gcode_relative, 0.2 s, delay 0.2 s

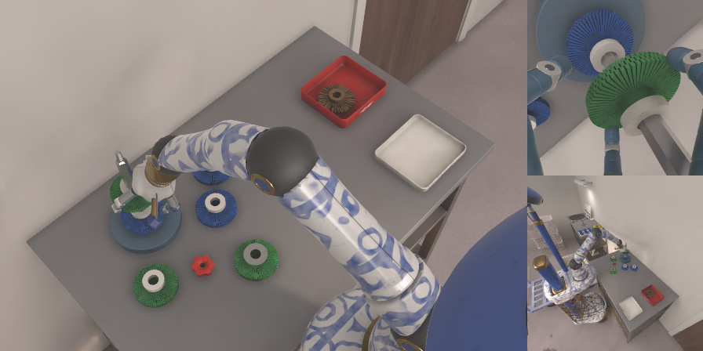R 681 114 137, 44 15 -89, 84 30 46, 100, tips 0 -53 147, 55 27 147, -53 26 147. Base. Camera -2 368 1232, 41 -36 -84, -70 -71 -3

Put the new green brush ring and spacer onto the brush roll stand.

G91 G1 X-0.3 Y-0.3 Z-18.8 A0.0 B0.0 C0.0 S84.5
